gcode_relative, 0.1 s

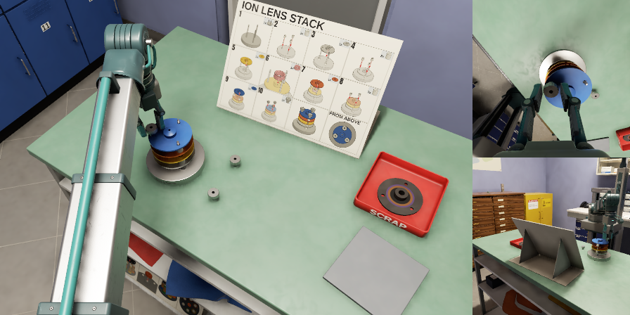R 697 419 145, 0 0 -100, 91 -41 0, 34. Camera 273 -124 845, 50 36 -78, 55 -83 -3

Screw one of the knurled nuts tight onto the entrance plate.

G91 G1 X0.0 Y0.0 Z0.0 A0.0 B0.0 C12.2 S33.6
